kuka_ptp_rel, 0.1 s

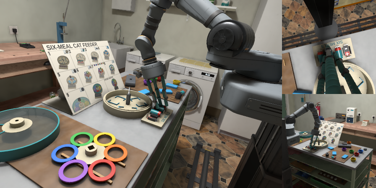R joints -40 63 53 110 -26 50 127, 378 -33 63, -43 1 -90, -43 88 22, 36. Torso joints 877. Base. Camera 212 685 409, 33 -86 -39, -90 -41 13

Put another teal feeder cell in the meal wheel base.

GRIP(13.8)
